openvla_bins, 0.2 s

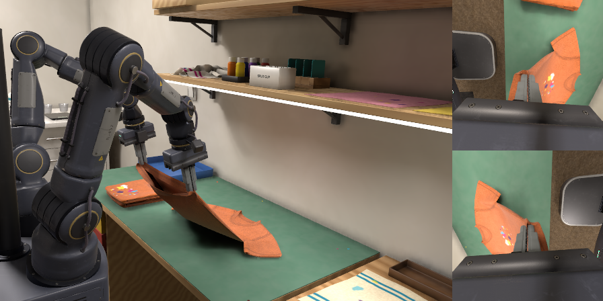R -96 101 1127, 13 92 36, -79 32 -52, 2. L -281 34 1370, 13 92 36, 80 -31 52, 2. Base. Camera 615, 4 -97 -24

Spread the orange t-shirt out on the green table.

128 124 126 129 128 127 0 128 124 125 129 128 127 0 128 128 128
